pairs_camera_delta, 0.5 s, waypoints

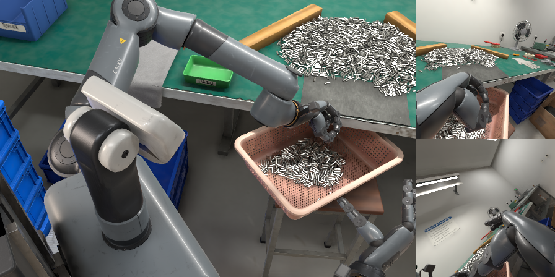R 313 109 760, -8 -76 64, 94 -27 -20, 96, tips 17 -13 122, 29 106 124, 6 107 125, -18 107 121. L 317 -10 1015, 66 68 32, -40 68 -62, 0, tips 17 -37 108, 24 -52 109, 6 -44 68, -13 -41 61. Camera 1521, 0 -68 -73

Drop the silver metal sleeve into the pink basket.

R: position x=+0 y=+68 z=+73 | L: position x=+0 y=+67 z=+73 thumb thumb_x=+1 thumb_y=-2 thumb_z=-1 index index_x=+0 index_y=+2 index_z=-1 middle middle_x=+0 middle_y=+0 middle_z=+0 ring ring_x=+0 ring_y=+0 ring_z=+0
